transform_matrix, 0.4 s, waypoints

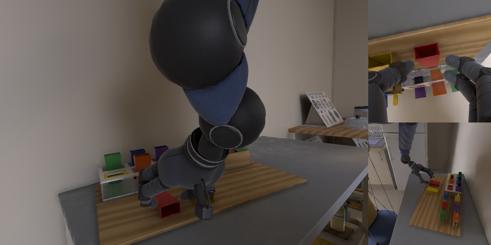R 628 198 58, 74 4 -67, 15 97 21, 52, tips 0 -38 177, 15 36 178, -15 37 178. Camera 246 342 256, 89 -44 -11, -44 -90 -5
matrix: -0.655 0.146 0.741 0.628 0.255 0.966 0.036 0.198 -0.711 0.213 -0.671 0.058; gripper: 0.052; thumb: 0.000 -0.038 0.177; index: 0.015 0.036 0.178; middle: -0.015 0.037 0.178

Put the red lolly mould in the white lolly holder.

matrix: -0.656 0.145 0.740 0.636 0.256 0.966 0.037 0.197 -0.710 0.214 -0.671 0.038; gripper: 0.053
